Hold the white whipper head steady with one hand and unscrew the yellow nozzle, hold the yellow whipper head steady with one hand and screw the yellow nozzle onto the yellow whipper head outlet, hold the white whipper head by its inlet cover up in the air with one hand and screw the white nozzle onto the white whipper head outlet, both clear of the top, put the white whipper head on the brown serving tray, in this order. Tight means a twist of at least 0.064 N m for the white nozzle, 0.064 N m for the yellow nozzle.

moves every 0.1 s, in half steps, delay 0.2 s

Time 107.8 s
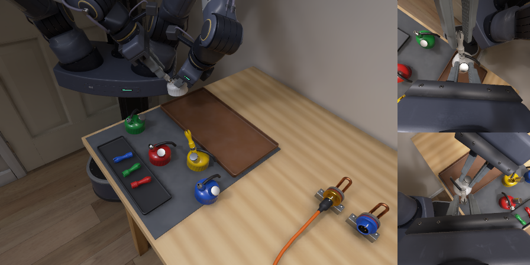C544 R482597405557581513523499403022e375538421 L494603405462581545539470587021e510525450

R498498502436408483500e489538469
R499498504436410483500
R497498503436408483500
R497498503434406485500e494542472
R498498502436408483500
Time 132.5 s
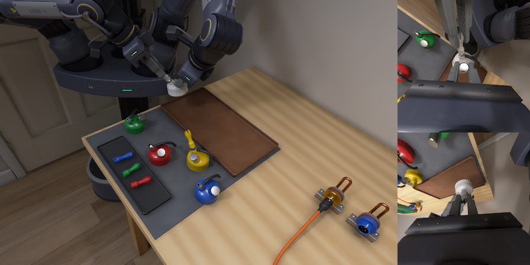C544 R482597405559579516482493598014e371559407 L494603405462581545539470587021e510525450

R498498502566588517500
R498498502566590517500
R497498503567590519500e507468522
R499498504567590519500
R498498502567590519500
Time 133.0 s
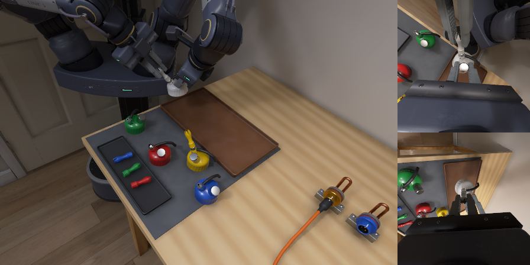C544 R482597405559579516559444558014e371549413 L494603405462581545539470587021e510525450

R498498502566590517500
R498498502566590517500
R498500502565590519500e513474524
R498498502565590519500
R498498502567590519500
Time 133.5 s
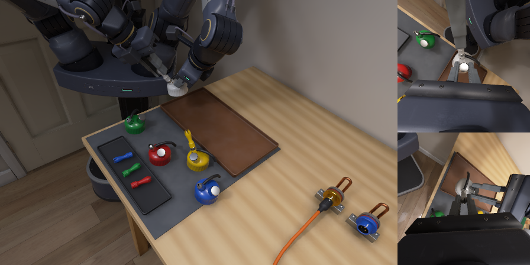C544 R482597405559579517577450461014e374540420 L494603405462581545539470587021e510525450

R498498502566588517500
R500498502565590519500
R497498503567592519500e517478524
R497498503567590519500
R498500502564586517500
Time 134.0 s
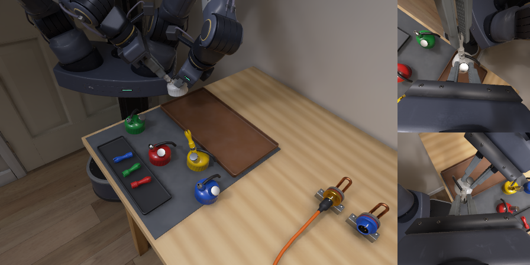C544 R483597405559579517520506402014e378533427 L495603405462581545539470587021e510525450

R498500502550570514500e522480530
R498498502535550510500e524480530
R500498502517526506500 L497498503498498500500
hold
L498498502
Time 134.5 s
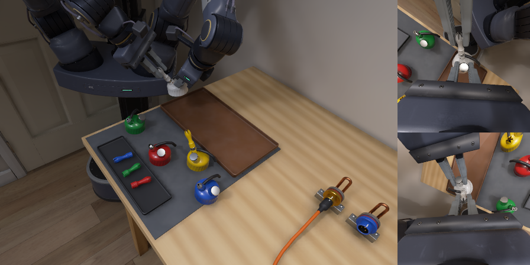C544 R483597405559579516459547421015e383528434 L495603405462581545539470587021e510525450

R498498502
R498498502500500500514
hold
hold
hold
hold
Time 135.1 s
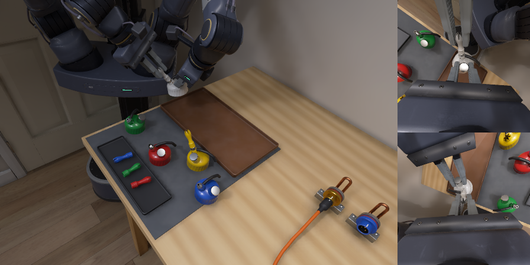C544 R483597405559579516458547423021e384527435 L494603405462581545539470587021e510525451

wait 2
R494492501e501496506
R486484499e499492514
R474468496e491486521
R466456494e481486520
R470462495e483490512
